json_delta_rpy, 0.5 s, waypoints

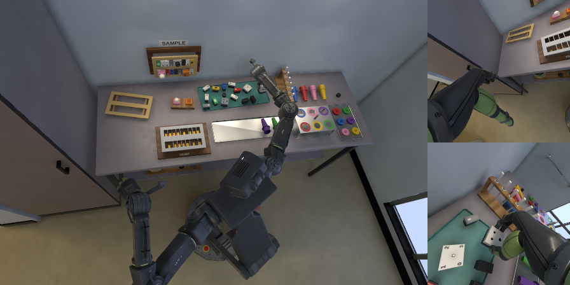R 457 -638 101, -1 0 -100, -37 -93 0, 40, tips 15 19 124, 24 75 125, 6 75 125, -10 41 57, -21 40 52. L 303 356 306, 0 0 -100, -100 0 0, 96, tips 15 12 123, 21 -106 124, 4 -106 125, -13 -107 122, -28 -104 102. Base. Camera -29 360 1377, 26 -35 -90, -63 -77 11

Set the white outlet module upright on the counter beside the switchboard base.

{"right": {"position": {"x": 7.5, "y": 122.0, "z": 33.3}, "rotation": {"roll": -0.5, "pitch": -0.1, "yaw": 29.8}, "grip": 0.28, "thumb": {"thumb_x": 5.0, "thumb_y": 46.7, "thumb_z": -20.2}, "index": {"index_x": -3.1, "index_y": -26.6, "index_z": -8.0}, "middle": {"middle_x": -0.8, "middle_y": -24.7, "middle_z": -9.2}, "ring": {"ring_x": -0.8, "ring_y": 0.7, "ring_z": -0.6}, "little": {"little_x": 0.1, "little_y": 0.7, "little_z": -0.5}}, "left": {"position": {"x": -0.2, "y": 0.4, "z": -0.2}, "rotation": {"roll": -0.1, "pitch": -0.1, "yaw": 0.0}}, "base": {"forward": -0.1, "left": 0.4, "turn_left": 0.1}}
